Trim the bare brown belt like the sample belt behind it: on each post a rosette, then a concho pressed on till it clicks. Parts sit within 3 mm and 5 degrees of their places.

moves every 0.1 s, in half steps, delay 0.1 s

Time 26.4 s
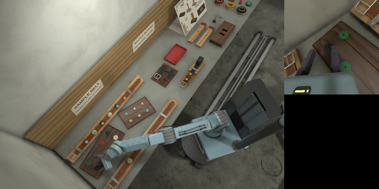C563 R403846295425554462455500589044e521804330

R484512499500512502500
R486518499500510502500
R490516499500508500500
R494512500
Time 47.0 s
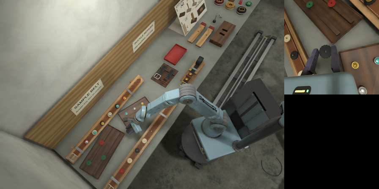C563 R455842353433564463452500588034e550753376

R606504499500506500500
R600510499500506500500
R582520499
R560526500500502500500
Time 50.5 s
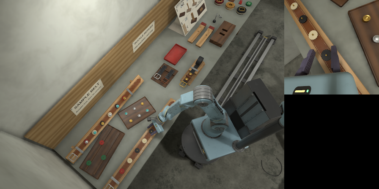C563 R489845355431564467457500590045e566742367

R407484482e461522513
R400496481
R400498481500498500500
R400500479
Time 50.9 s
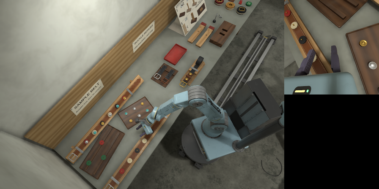C563 R469842351431564466456500590045e559746369

R401498483
R407498482500498500500
R409498482e447546491
R407500482e447546457
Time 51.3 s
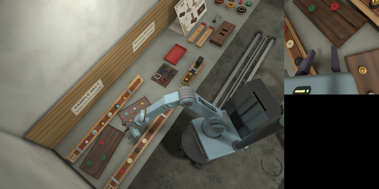C563 R447842347432565466455500589045e547755373

R404500474500498500500e444554444
R400500481e442564444
R398500481500498500500e440576444
R406502478e443582452
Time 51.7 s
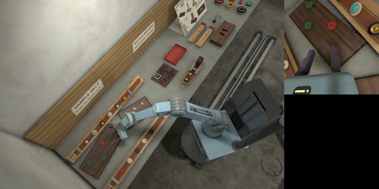C563 R426842342432565465454500589045e535767362

R415508482500498500500e445588464
R425514483e450592475
R435526486e455594485
R451534489e463586492
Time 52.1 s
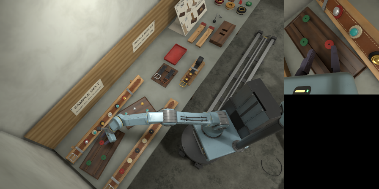C563 R408844338433565464453500588045e523786354

R472532494
R488524497
hold
hold
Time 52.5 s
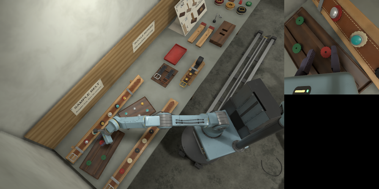C563 R402850337433565464453500588045e517800353

hold
hold
hold
R502512496
R504524494
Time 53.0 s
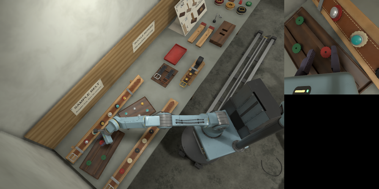C563 R402850337433565464453500588045e517800353

R502526494
R500520498
R500512500
hold
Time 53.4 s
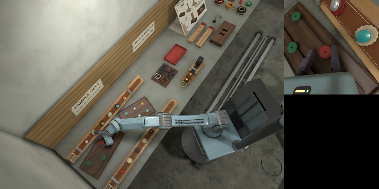C563 R403855336433565464453500588045e517801353

hold
R500500500500498500486
hold
hold
hold
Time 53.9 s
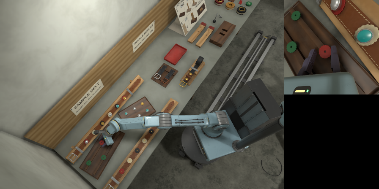C563 R403855336433565464452500588036e517802353

hold
R500500500500500500495
hold
hold
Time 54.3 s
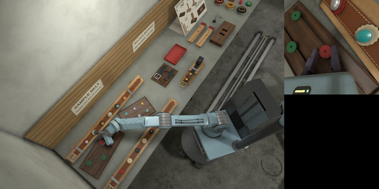C563 R403855336433565464452500588034e517802353

R500482500
R504462502
R524442506500498500500
R545436513500494500500
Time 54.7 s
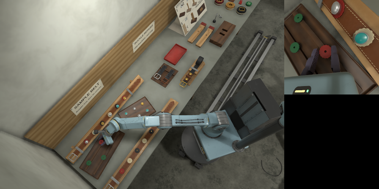C563 R403851336433565464452500588034e517799353

R565450520500494500500
R578478523500494500500
R588492526500492500500
R596498530500492498500
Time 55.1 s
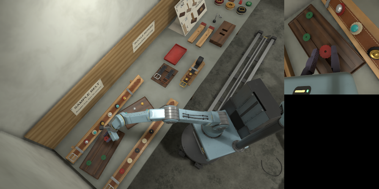C563 R416841340434564461449500586034e527778358

R604502531500492498500
R608502531500492500500
R611502535500492500500
R611502535500490498500
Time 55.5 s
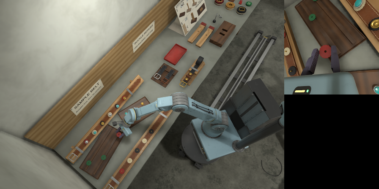C563 R439841347436564457444500583034e539762370

R608502533500490498500
R606502533500492498500
R608502533500492500500
R606502533500492500500
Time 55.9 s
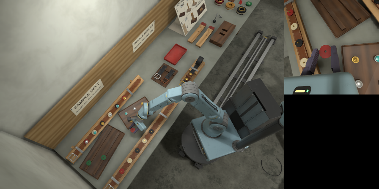C563 R463841355440564453439500579034e553751380

R607504535500492498500
R607506535500492498500
R598514532500494500500
R582526527500496500500
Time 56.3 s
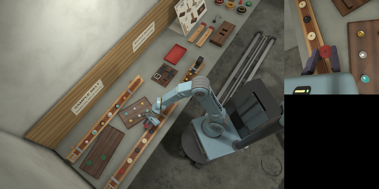C563 R487841362443565450434500575034e566743383

R559532520
R533532514
R513524507
R502512502
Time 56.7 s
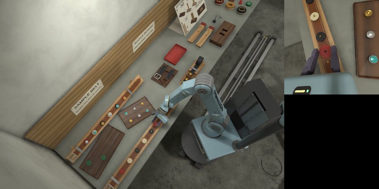C563 R500847366443565449433499574034e569743386

R500502500500498500500
R500500500
hold
hold
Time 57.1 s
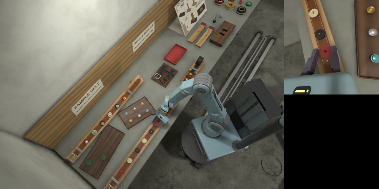C563 R501848367444565448432500573034e568743387

R509500507
R517502513
R521502517
R519504517
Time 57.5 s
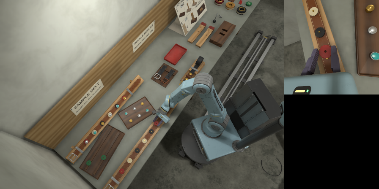C563 R502849368444565448432500573034e569743387

R513506511
R506506506
R502508502
R500508502
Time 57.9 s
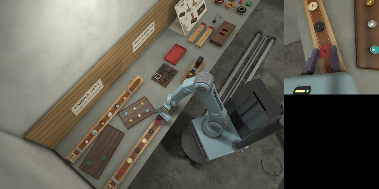C563 R505850370444565448432500573034e570743389

R498510500
R500510500
R500508500
hold
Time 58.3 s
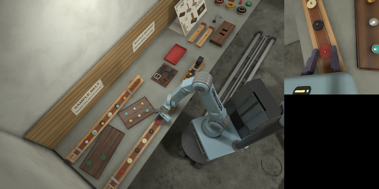C563 R505852371444565448432500573034e568744390

hold
hold
R500500500500500500511
hold
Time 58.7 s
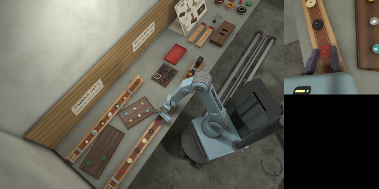C563 R505852371444565448432500573034e568744390

hold
hold
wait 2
R498488502500502500500
R492474507500506500500
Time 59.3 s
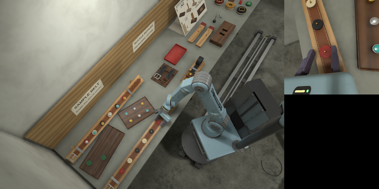C563 R505852371444565448432500573045e568744390

R471466516500512500500
R446466526500520500487
R426478535498526500500e490504499
R414488540498530502500e474514506
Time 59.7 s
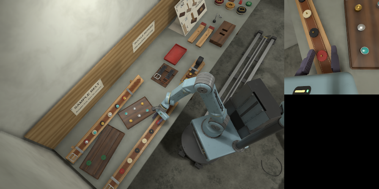C563 R499846374439565454439500579043e571742387

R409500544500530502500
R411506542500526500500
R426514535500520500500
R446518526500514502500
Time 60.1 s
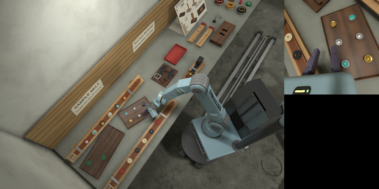C563 R479845383431564467457500590032e563746388

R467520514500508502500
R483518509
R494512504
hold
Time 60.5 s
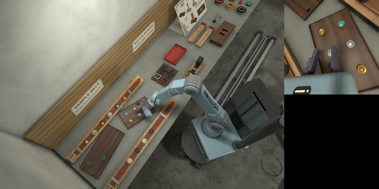C563 R471849387428564472463500593032e557751389

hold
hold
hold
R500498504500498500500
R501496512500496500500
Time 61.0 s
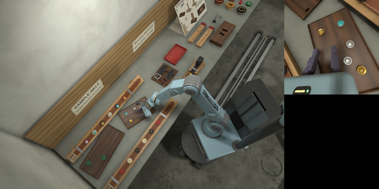C563 R471850387428564472463500593032e556752390

R504494524500490500500
R504494534500484500500
R505498542500478500500
R507500540500474500500
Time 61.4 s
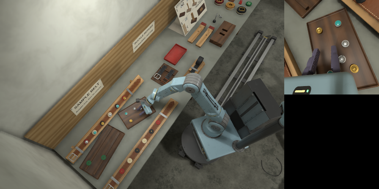C563 R472848392430564467457500590032e557752394

R506504536500476500500
R506506528500482498500
R503506518500488498500
R501504512500494500500
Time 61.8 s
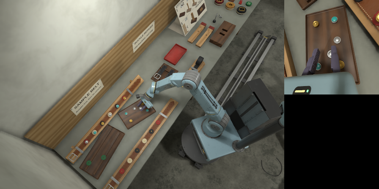C563 R473849400437564455442500581032e557756401

R501502508
hold
hold
hold
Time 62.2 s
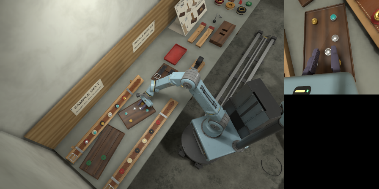C563 R473850401439564453440500580032e556757403

hold
R502508496e503504508
R504516494
R502524498
R502528500
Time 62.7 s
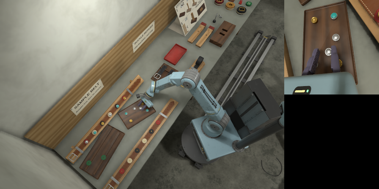C563 R473852401439564454440500580032e556758404

R502524500
R500514498
hold
R500502500
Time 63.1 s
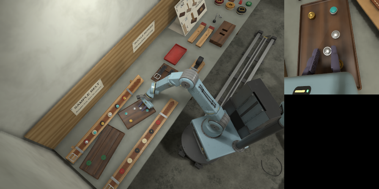C563 R474856400439564453440500580032e555760406

R500500500500500500468
hold
hold
hold
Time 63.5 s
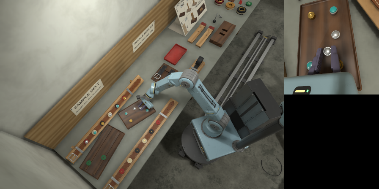C563 R474856400439564453440500580022e554761406

hold
hold
hold
hold
R500484500500498500500
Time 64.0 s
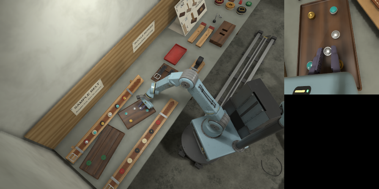C563 R474856400439564453440500580021e554761406

R500464498
R497440484500496500500
R492430464500494500500
R484444435500494500500
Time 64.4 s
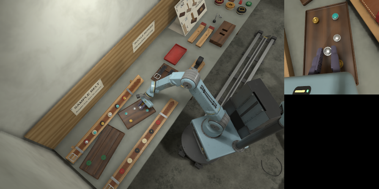C563 R473849399439564452438500579021e557757402

R474466408500492500500
R471486396500492500500
R471496396500492500500
R471500398500492500500
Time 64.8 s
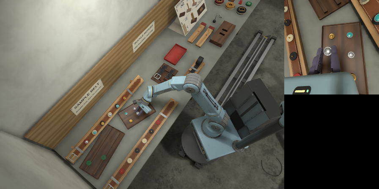C563 R468840381442564449434500575021e557752392

R469500394500492500500
R471500394500492502500
R471500396500492502500e476510466
R473500396500492500500
